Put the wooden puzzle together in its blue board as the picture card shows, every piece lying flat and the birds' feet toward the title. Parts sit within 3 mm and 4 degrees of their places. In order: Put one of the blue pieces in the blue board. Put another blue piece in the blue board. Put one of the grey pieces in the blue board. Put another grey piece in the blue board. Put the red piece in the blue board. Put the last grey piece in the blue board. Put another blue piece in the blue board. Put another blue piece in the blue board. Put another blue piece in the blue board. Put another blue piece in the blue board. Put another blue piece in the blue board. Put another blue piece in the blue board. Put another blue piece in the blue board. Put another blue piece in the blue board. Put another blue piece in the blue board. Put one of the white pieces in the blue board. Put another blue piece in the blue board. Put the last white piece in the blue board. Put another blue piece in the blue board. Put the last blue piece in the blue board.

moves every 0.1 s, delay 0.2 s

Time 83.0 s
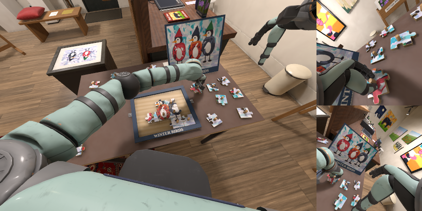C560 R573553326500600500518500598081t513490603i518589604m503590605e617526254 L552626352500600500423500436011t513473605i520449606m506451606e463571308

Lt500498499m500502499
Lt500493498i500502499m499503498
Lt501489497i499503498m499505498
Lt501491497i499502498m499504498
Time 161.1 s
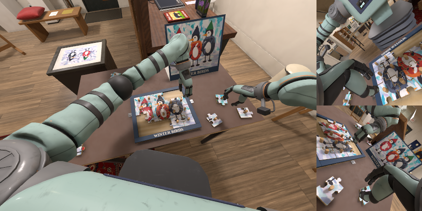C560 R574604312500600500450500587026t513520604i520559606m506559605e625543236 L524607327498600495454503589026t513480604i520441605m505441606e455573310

Le512476504
hold
hold
hold
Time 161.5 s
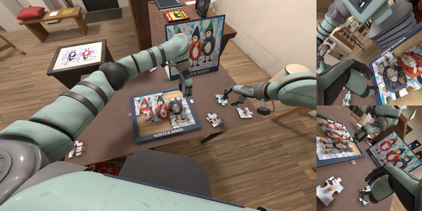C560 R574604312500600500450500587026t513520604i520559606m506559605e626543236 L524607327498600496454503589026t513480604i520441605m505441606e451564314

L497500499500499500500
L490501502500495500500
L482502507500491500500e494498502
L469503514500484501500
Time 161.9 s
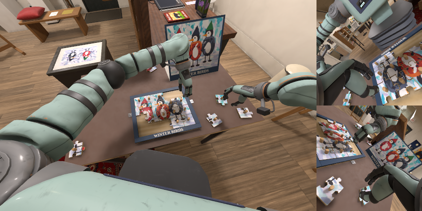C560 R574604312500600500450500587026t513520604i520559606m506559605e626543236 L524607328498600496453503588026t513480604i520441605m505441606e451563314

L458503520501477501500
L452504524501473500500
L449505525501471500500
L448505525500471501500
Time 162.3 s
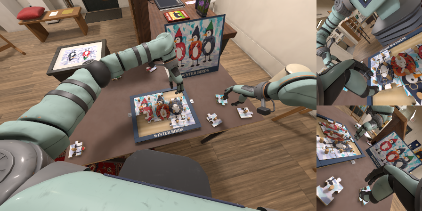C560 R574604312500600500450500587026t513520604i520559606m506559605e625543236 L512608334498600496433502575026t513480604i520441605m505441606e434564315

L448505526500471501500
R497501499 L448505526501470501500
L448505526501470501500e468493489
L448505526501471500500e472491489
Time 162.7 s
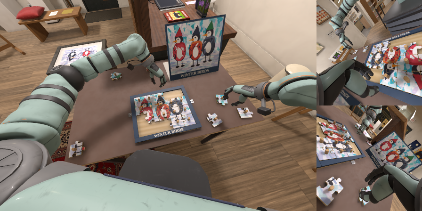C560 R575604312500600500450500587026t513520604i520559606m506559605e626543236 L489609346499600497408500538026t513480604i520441605m505441606e411566311

L448505526501471500500
L448505526501471501500
L448506526501471501500
L448506527501471500500
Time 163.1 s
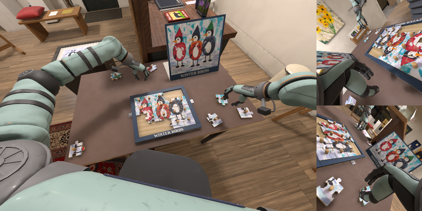C560 R575604312500600500450500587026t513520604i520559606m506559605e626543236 L467611358500600498400500493026t513480604i520441605m505441606e395563303

L449505527501471500500
L449505527501470501500
L449505526501471501500
L452505524501473500500
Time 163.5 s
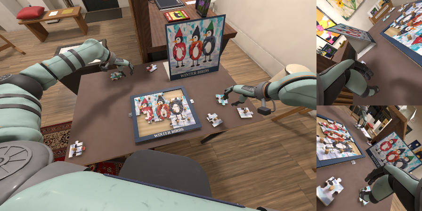C560 R575604312500600500450500587026t513520604i520559606m506559605e626543236 L444613370500600498414499450026t513480604i520441605m505441606e386561297

L458505522501476500500
L469504516501483501500
L480503510501489501500
L490502505
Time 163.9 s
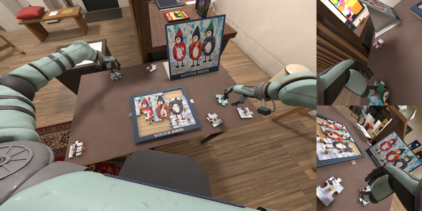C560 R575604312500600500450500587026t513520604i520559606m506559605e626543236 L423615380501600499442500419026t513480604i520441605m505441606e383560295

L496501502500499500500
hold
hold
hold
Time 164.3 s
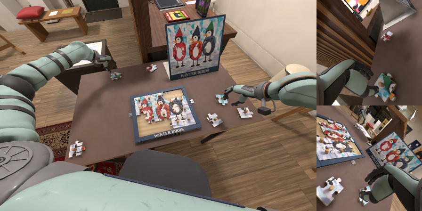C560 R575604312500600500450500587026t513520604i520559606m506559605e626543236 L418615383500600500450500413026t513480604i520441605m505441606e383559295

hold
L499502501
hold
L499502501
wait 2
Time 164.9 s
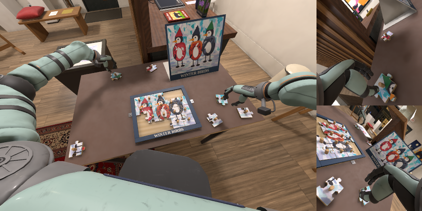C560 R575604312500600500450500587026t513520604i520559606m506559605e626543236 L419615383500600500450500413026t513480604i520441605m505441606e384560295

L498515500e505500504
L498529500
L498528501
L498521501
L499511501
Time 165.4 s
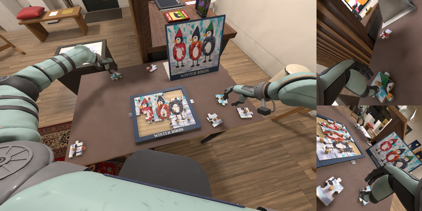C560 R575604312500600500450500587026t513520604i520559606m506559605e626543236 L419621383500600500450500413026t513480604i520441605m505441606e385562296

L498504500
hold
hold
Lt500497500i500502500m500503500
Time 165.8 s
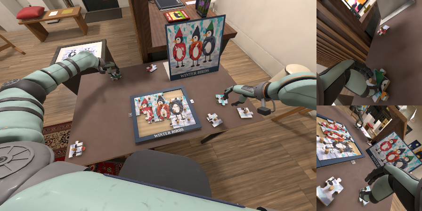C560 R575604312500600500450500587026t513520604i520559606m506559605e626543235 L419627383500600500450500413026t513480604i520441605m505441606e386565296

Lt500495500i500504500m500506500
Li500504500
Lt500496500i500504500m500506499
Lt500496500i500504500m500506499
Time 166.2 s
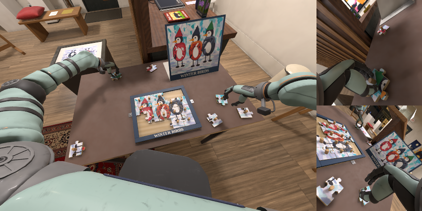C560 R575604312500600500450500587026t513520604i520559606m506559605e626543236 L419627383500600500450500413020t513477604i520444605m505445606e386565296

Lt500496500i500504500m500505500
Lt500496500i500504500m500504500
Lt500496500i500504500m500505500
Lt500501500i500504500m500501500
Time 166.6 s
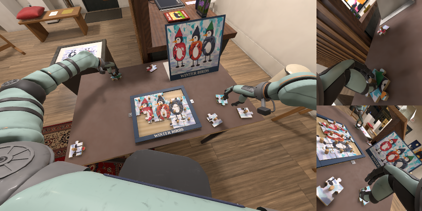C560 R575604312500600500450500587026t513520604i520559606m506559605e626543236 L419627383500600500450500413010t513472604i520448605m505452605e386565296

Lt500501500i500505500
Lt500498499i500502500m500501499
Lt500493498m500503498
Lt501490498i499501499m500504499
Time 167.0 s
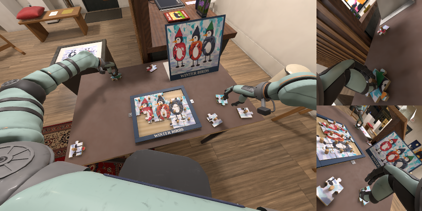C560 R575604312500600500450500587026t513520604i520559606m506559605e626543236 L419627383500600500450500413007t513473605i520453606m505453605e386565296

hold
Lt500493498i499503499
hold
Lm499504498
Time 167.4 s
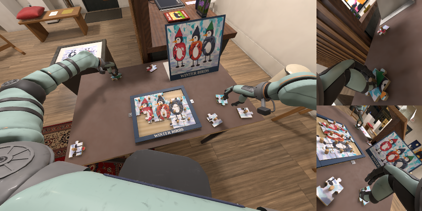C560 R575604312500600500450500587026t513520604i520559606m506559605e626543236 L419627383500600500450500413005t513470605i520451606m506454606e386565296

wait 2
L498500501
L498498501
L498494500
L500488499500499500500
L506481496500498500500
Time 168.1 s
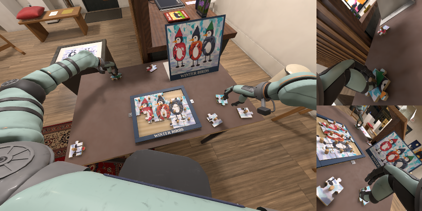C560 R575604312500600500450500587026t513520604i520559606m506559605e626543236 L419625383500600500450500413004t513470604i520451606m505455605e386564296

L515476492500497500500
L529479485500495499500i499505498
L541487478500492499500t501492498
L547495474500491500500t501491497m500504498
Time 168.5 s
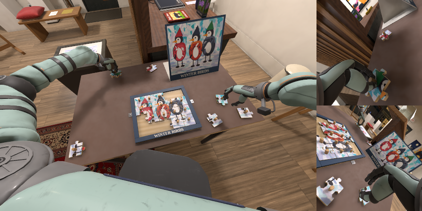C560 R575604312500600500450500587026t513520604i520559606m506559605e626543235 L423618381500600500453500412004t513470604i520451606m505455605e383559295

L551499473500490500500
L553500473499489499500
L554501472499489499500
L553501472500490499500
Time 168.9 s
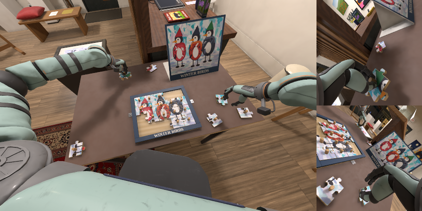C560 R575604312500600500450500587026t513520604i520559606m506559605e626543236 L443614371499600500465500406004t513469604i520451605m505455605e383555296

L553501472500490499500
L553501471499489499500
L554500471499489499500e554509528
L553501472500490500500t500493498i499506498m500503499
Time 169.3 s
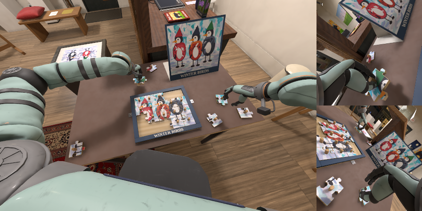C560 R575604312500600500450500587026t513520604i520559606m506559605e626543236 L468614359500600500480500402003t513469604i520451605m505455605e393560303

L552501473500490500500
L548501474500490500500
L541501477500492500500
L529504483500494499500
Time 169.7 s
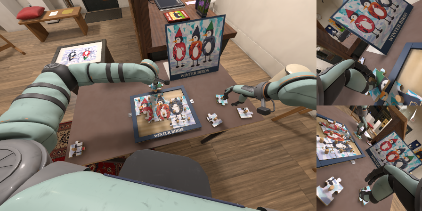C560 R575604312500600500450500587026t513520604i520559606m506559605e626543236 L492614346500600500496500400003t513469604i520451605m505455605e413564312

L517508489500496499500
L507514494
L500519498
L498514500
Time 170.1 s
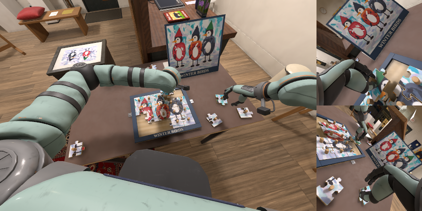C560 R574604312500600500450500587026t513520604i520559606m506559605e625543236 L506615339500600500505500400003t513470604i520451605m505456605e428566315

hold
hold
hold
hold
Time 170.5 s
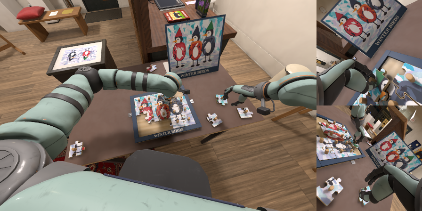C560 R574604312500600500450500587026t513520604i520559606m506559605e626543236 L507621338500600500506500400003t513470604i520451605m505456605e429569314

hold
L497500500
L497500500500499500500
hold
L499501499500500500500
hold
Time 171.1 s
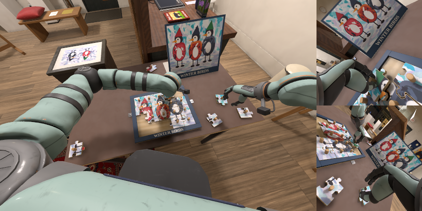C560 R574604312500600500450500587026t513520604i520559606m506559605e626543236 L507620338500600500506500400003t513470604i520451605m505456605e429569314

hold
L499502500502500500500
L500504500503499500500
L499505499502499499500
L499505499t499492498i499507498m500502499
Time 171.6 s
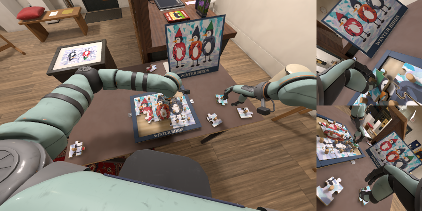C560 R574604312500600500450500587026t513520604i520559606m506559605e626543236 L507621338500600501506501400003t513470604i520451605m505456605e430569314

L498505499
L498506499
L498506499t500494498i498505498
L498508499t501493498i498506497
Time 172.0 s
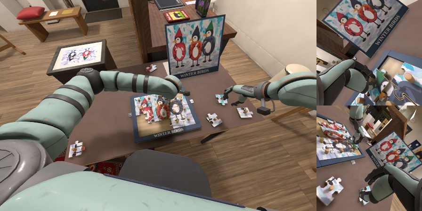C560 R574604312500600500450500587026t513520604i520559606m506559605e626543236 L507622338500600503507503400003t512469604i520452605m505455605e430571313

hold
hold
L498508500
hold
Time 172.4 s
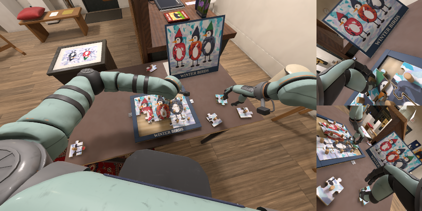C560 R575604313500600500450500587026t513520604i520559606m506559605e626543237 L507623339501600503507503400003t512469604i520451605m505455605e430571314

Lt502492497i499505499m500504498
L498507500
L498503500
L498499500
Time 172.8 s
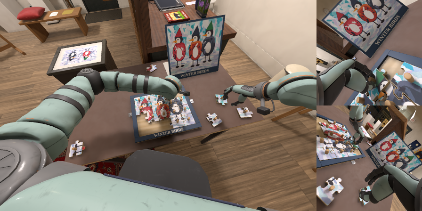C560 R575604313500600500450500587026t513520604i520559606m506559605e626543237 L507623339501600503507503400003t512468604i520451605m505455605e430571314

L498494500
L498491499
hold
hold
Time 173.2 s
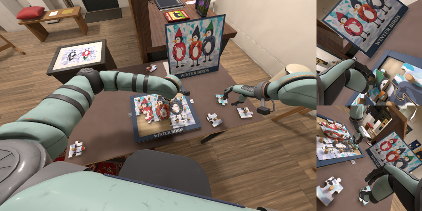C560 R574604312500600500450500587026t513520604i520559606m506559605e626543236 L507621338500600503507503400002t513468604i520450606m505456605e430570313

hold
Lt500493498i499507497m500502499
L498501500501500500500e516497502
L498504498505501498500
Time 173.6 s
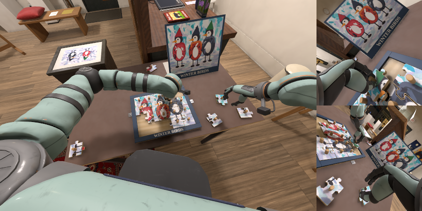C560 R574604312500600500450500587026t513520604i520559606m506559605e626543236 L507620338500600503507503400002t513468604i520450606m505456605e430570314

L498507497507501497500
L498506498
L499505499t500495499i498504499m501500500
hold
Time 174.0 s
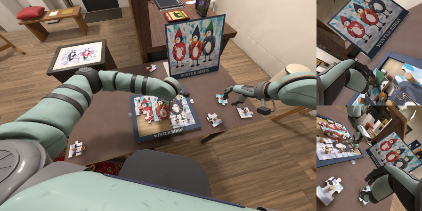C560 R574604312500600500450500587026t513520604i520559606m506559605e626543236 L507621338503600509506509401002t512469604i521451605m505456605e429570313

L499502500m500501500
L498502501
hold
L497502500t500494498m500502499
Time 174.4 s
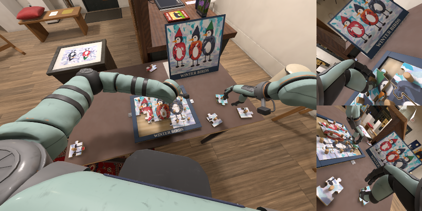C560 R574604312500600500450500587026t513520604i520559606m506559605e626543236 L507622338503600510506509401003t512469604i520450606m505455605e429571313

L496502500501500500500t500493498i499506498
Lt500492497
L497502499
L499501498i499508498m500503499
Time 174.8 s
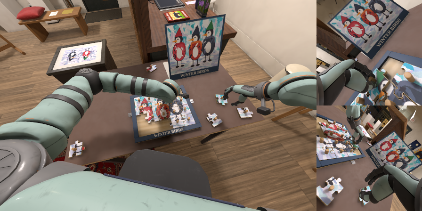C560 R574604312500600500450500587026t513520604i520559606m506559605e626543236 L507622338503599510506510401003t512469604i520450606m505456605e429571313

hold
L500501499
L500502499
L499503500
